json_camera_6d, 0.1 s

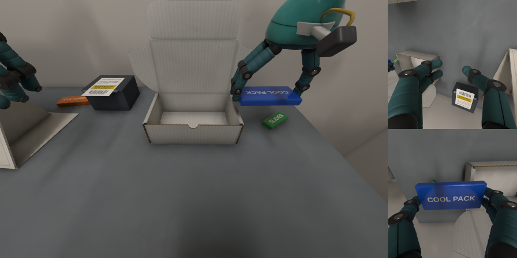R 152 -79 272, 0 60 80, -100 1 -1, 115, tips 0 -68 146, 12 64 146, -12 64 147. L -244 -48 166, 34 61 71, -94 22 26, 37, tips 0 28 145, 12 -27 147, -12 -26 146. Base. Head 0 45. Camera 1019, 0 -71 -71
{"right": {"position": [0.152, -0.079, 0.272], "rotation": [0.017, 0.803, -0.595, -1.000, 0.011, -0.012], "gripper": 0.115, "thumb": [0.000, -0.068, 0.146], "index": [0.012, 0.064, 0.146], "middle": [-0.012, 0.064, 0.147]}, "left": {"position": [-0.244, -0.048, 0.166], "rotation": [-0.001, 0.756, -0.655, -0.939, 0.225, 0.261], "gripper": 0.037, "thumb": [0.000, 0.028, 0.145], "index": [0.012, -0.027, 0.147], "middle": [-0.012, -0.026, 0.146]}, "base": [0.000, 0.000, 0.000], "head": [-0.001, 0.783]}

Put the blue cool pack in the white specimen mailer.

{"right": {"position": [0.094, -0.079, 0.274], "rotation": [0.008, 0.798, -0.603, -1.000, 0.000, -0.014], "gripper": 0.100, "thumb": [0.000, -0.054, 0.149], "index": [0.012, 0.051, 0.148], "middle": [-0.012, 0.053, 0.149]}, "left": {"position": [-0.244, -0.048, 0.166], "rotation": [-0.001, 0.756, -0.655, -0.939, 0.225, 0.261], "gripper": 0.037, "thumb": [0.000, 0.028, 0.145], "index": [0.012, -0.027, 0.147], "middle": [-0.012, -0.026, 0.147]}, "base": [0.000, 0.000, 0.000], "head": [-0.001, 0.782]}
